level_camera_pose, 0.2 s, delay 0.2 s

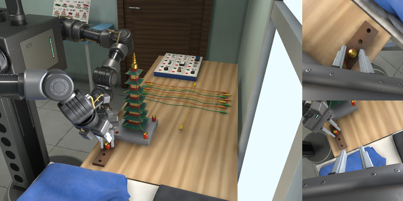R -157 568 716, 22 87 45, 90 0 -44, 33. L -178 730 868, 10 87 -49, -98 0 -20, 33. Base. Camera 762, 0 51 86, 100 -1 0
R461642429522587545590500456033 L456682467510587451402500480033 B500500500

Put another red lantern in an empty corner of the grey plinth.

L456682467510587451402500480000
